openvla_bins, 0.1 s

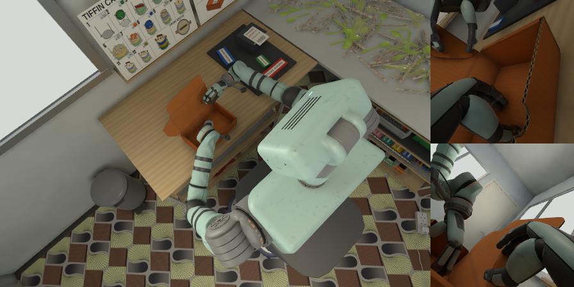R -29 -188 1024, -55 73 41, -51 10 -86, 35, tips 13 15 104, 18 63 105, 4 62 105. L -18 -56 1082, 9 35 93, 20 91 -36, 36, tips 13 -15 105, 18 -63 105, 4 -63 105. Base. Camera 1764, -9 -35 -93

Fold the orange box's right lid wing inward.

130 128 127 128 128 128 114 128 128 128 128 128 128 128 128 128 128 128 128 128 128 128 113 128 128 128 128 128 128 128 128 128 128 128 128
